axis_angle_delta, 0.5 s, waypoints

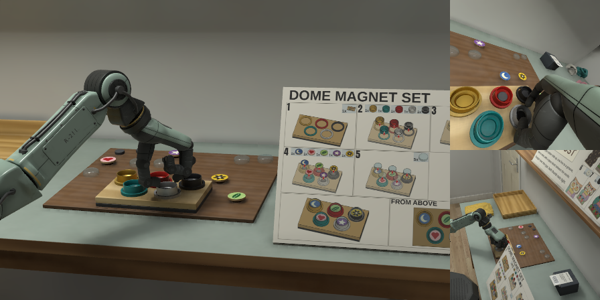R 477 -227 51, 0 0 -100, 74 -67 0, 16, tips 22 32 128, 23 80 131, 8 54 82, -13 50 73. Base. Camera -882 -771 622, 90 28 -32, 28 -96 -3

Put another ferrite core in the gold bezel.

position: 14.0 8.6 2.2; rotation: 0.03 -0.04 1.00 12.5; gripper: 1.6; thumb: 0.0 0.0 0.0; index: 0.0 0.1 0.0; middle: 0.0 -0.2 0.7; ring: 0.0 -0.2 0.7
